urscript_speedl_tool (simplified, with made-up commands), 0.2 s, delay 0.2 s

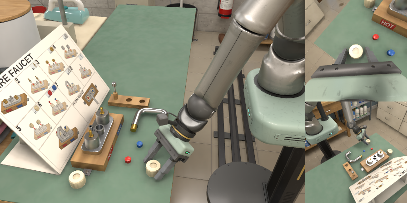R -4 625 485, -58 75 -31, -47 0 88, 57. Camera 644, -1 62 78, 100 1 0

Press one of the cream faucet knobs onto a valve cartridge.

speedl(in_tool([0.000, 0.000, 0.000, 0.00, 0.00, 0.00]), a=5)
rq_move(253)
